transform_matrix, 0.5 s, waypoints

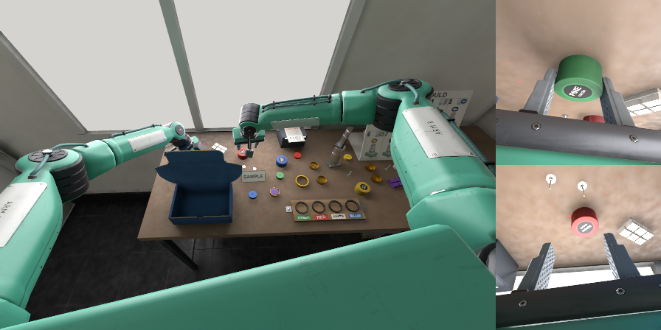R 667 -128 129, 34 -1 -94, 3 100 1, 58. L 701 54 22, -11 -46 -88, 98 -21 -1, 50. Base. Head -12 52. Camera 130 -16 709, 60 -13 -79, -21 -98 0
right matrix: -0.941 0.034 0.338 0.667 0.034 0.999 -0.006 -0.128 -0.338 0.005 -0.941 0.129; gripper: 0.058
left matrix: 0.185 0.977 -0.106 0.701 0.864 -0.213 -0.457 0.054 -0.469 -0.007 -0.883 0.022; gripper: 0.050
base: 0.000 0.000 0.000
head: -0.211 0.907

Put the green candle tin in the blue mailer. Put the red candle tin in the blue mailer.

right matrix: -0.941 0.003 0.338 0.725 0.004 1.000 0.002 -0.121 -0.338 0.003 -0.941 0.024; gripper: 0.074
left gripper: 0.045
head: -0.210 0.907
